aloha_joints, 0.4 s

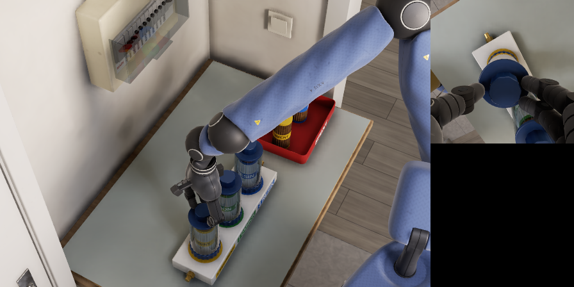R joints 151 0 -118 116 -37 42 -144, 509 182 1089, 1 0 -100, 100 -8 1, 47, tips 0 -35 176, 15 35 179, -15 34 178. Torso joints 560. Camera -287 648 2472, 54 -34 -77, -55 -84 -1
[2.633, 0.003, -2.059, 2.029, -0.641, 0.742, -2.508, 0.31, 0.000, -0.035, 0.176, 0.015, 0.035, 0.179, -0.015, 0.034, 0.178, 0.560]

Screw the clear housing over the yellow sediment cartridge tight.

[2.632, 0.003, -2.060, 2.028, -0.641, 0.741, -2.517, 0.27, 0.000, -0.030, 0.177, 0.015, 0.029, 0.179, -0.015, 0.028, 0.178, 0.560]
